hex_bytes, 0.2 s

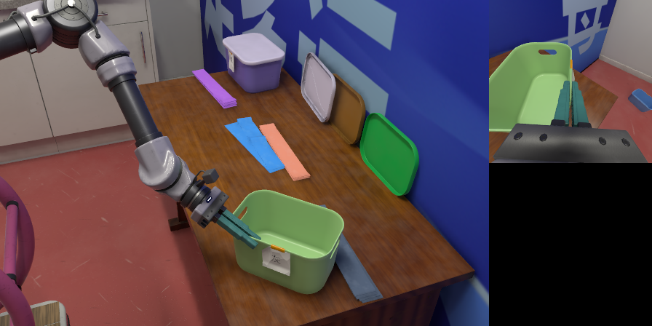R 12 762 759, 79 46 -40, -49 9 -87, 4. Camera 1626, 0 59 81, 100 1 0

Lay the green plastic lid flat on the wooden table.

8567DB7D2800800800FFF
